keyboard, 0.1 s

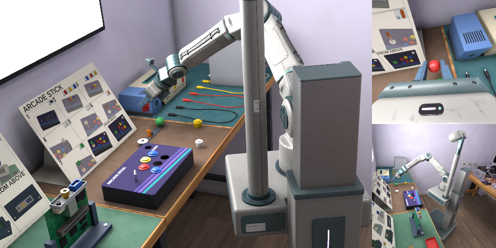R -223 762 1814, -60 71 35, 50 -1 87, 32. Base. Camera 867, -4 43 90, 100 9 0

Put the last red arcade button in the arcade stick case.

> d5 r2 s26 e1 x6
